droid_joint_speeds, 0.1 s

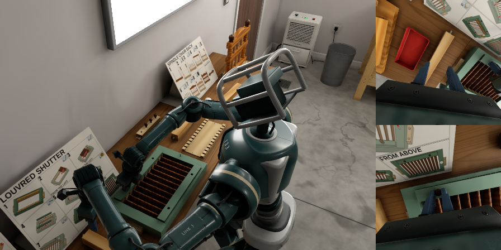R joints 95 -21 -108 56 -91 74 -100, 481 177 65, 27 -2 -96, -1 -100 1, 15. L joints 106 77 -94 103 -84 100 -138, 410 414 186, 1 0 -100, 27 -96 0, 43. Torso joints 379. Base. Camera -104 829 1075, 34 -70 -63, -89 -46 3

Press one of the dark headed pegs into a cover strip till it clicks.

[0.01, 0.01, 0.00, 0.02, -0.01, -0.01, 0.03, 0.74, 0.00, 0.00, 0.00, 0.00, 0.00, 0.00, 0.00, 0.61, 0.000, 0.000, 0.000, 0.00]
